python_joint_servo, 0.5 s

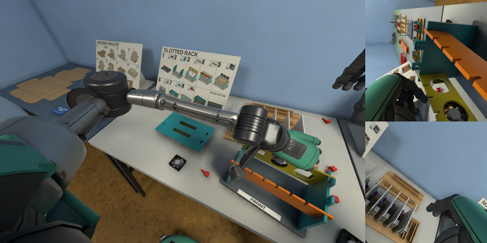R joints 84 41 -46 118 59 -110 57, 480 -130 1113, 0 0 -100, 100 0 0, 96, tips 15 -12 123, 21 106 124, 4 106 125, -13 107 122, -28 104 102. L joints 90 32 -93 118 46 -42 -15, 458 -101 934, 68 -13 -72, 22 98 3, 35, tips 15 -12 125, 15 -81 126, 6 -43 74, -10 -40 66, -21 -39 60. Torso joints 232. Base. Head 28 37. Camera 137 41 1287, 62 37 -69, 46 -88 -6
right.servo_j([1.473, 0.709, -0.803, 2.065, 1.036, -1.925, 1.003])
right.gripper.move(0.096)
right.move_thumb(0.015, -0.012, 0.123)
right.move_index(0.021, 0.106, 0.124)
right.move_middle(0.004, 0.106, 0.125)
right.move_ring(-0.013, 0.107, 0.122)
right.move_little(-0.028, 0.104, 0.102)
left.servo_j([1.565, 0.553, -1.622, 2.059, 0.806, -0.727, -0.268])
left.gripper.move(0.035)
left.move_thumb(0.015, -0.012, 0.125)
left.move_index(0.015, -0.081, 0.126)
left.move_middle(0.006, -0.043, 0.074)
left.move_ring(-0.010, -0.040, 0.066)
left.move_little(-0.021, -0.039, 0.060)
torso.move(0.232)
base.move(0.000, 0.000, 0.000)
head.move(0.486, 0.642)

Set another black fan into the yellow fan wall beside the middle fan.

right.servo_j([1.473, 0.707, -0.805, 2.065, 1.034, -1.926, 1.005])
left.servo_j([1.614, 0.677, -1.548, 2.157, 0.946, -0.764, -0.166])
left.gripper.move(0.039)
left.move_thumb(0.015, -0.009, 0.125)
left.move_index(0.015, -0.084, 0.126)
left.move_middle(0.006, -0.043, 0.075)
left.move_ring(-0.010, -0.040, 0.067)
